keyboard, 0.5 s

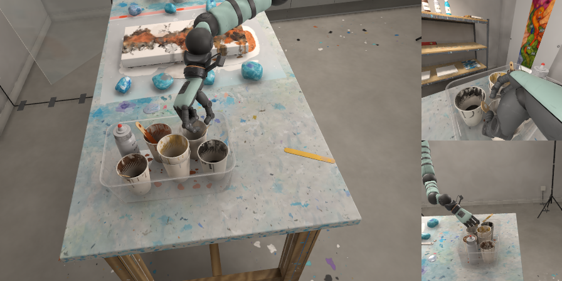R -60 631 603, 34 84 -42, -71 -6 -70, 14, tips 16 26 109, 23 66 109, 5 44 68, -11 40 62, -27 39 55. Base. Camera 1637, -4 75 66, 100 6 0

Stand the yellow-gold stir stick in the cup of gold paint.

> d23 r21 s6 i4 q1 j8 middle 0 -1 3 ring 0 0 2 little 0 -1 3
